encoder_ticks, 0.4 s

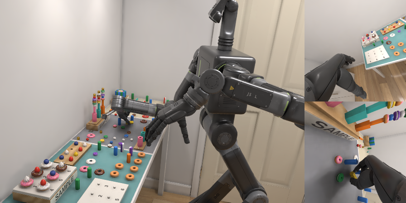R joints 22 -1 -4 80 -52 -113 47, 393 -329 826, -53 -22 -82, 34 -94 4, 6, tips 15 31 125, 16 60 126, 6 44 67, -9 41 60, -21 40 54. L joints 95 116 -79 133 87 -67 19, 277 440 1112, 0 0 -100, -100 0 0, 96, tips 15 12 123, 21 -106 124, 4 -106 125, -13 -107 122, -28 -104 102. Torso joints 367. Base. Camera 409 1195 1503, -9 -94 -33, -99 7 7
2295,2034,2002,2954,1461,761,2581,6,15,31,125,16,60,126,6,44,67,-9,41,60,-21,40,54,3124,3366,1147,3565,3037,1287,2269,96,15,12,123,21,-106,124,4,-106,125,-13,-107,122,-28,-104,102,367,0,0,2048

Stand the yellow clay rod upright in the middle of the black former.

2322,1987,2058,3051,1366,732,2445,0,15,37,123,17,56,125,6,44,68,-10,42,60,-21,40,55,3124,3366,1147,3564,3038,1287,2268,96,15,12,123,21,-106,124,4,-106,125,-13,-107,122,-28,-104,102,367,0,0,2048
